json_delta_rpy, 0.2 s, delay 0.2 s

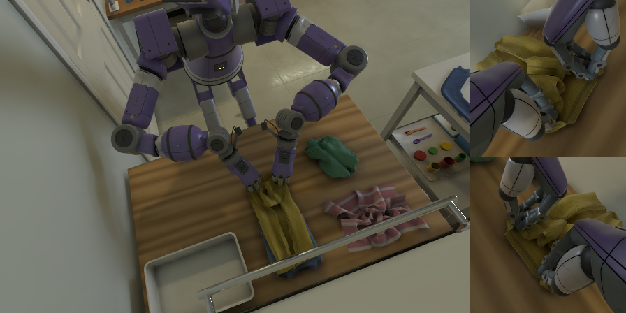R 501 -48 14, 4 2 -100, 89 46 4, 0, tips 14 50 120, 21 55 124, 4 53 122, -12 52 122. L 517 48 17, 3 -2 -100, -86 50 -4, 0, tips 16 -47 121, 21 -54 124, 4 -54 124, -13 -51 122. Base. Camera 873 -133 872, -50 6 -86, 32 94 -11

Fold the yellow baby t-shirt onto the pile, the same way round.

{"right": {"position": {"x": 2.0, "y": -0.1, "z": 14.7}, "rotation": {"roll": 0.0, "pitch": -0.8, "yaw": -0.4}}, "left": {"position": {"x": 1.3, "y": -0.6, "z": 13.4}, "rotation": {"roll": -0.3, "pitch": -0.6, "yaw": 0.4}}}
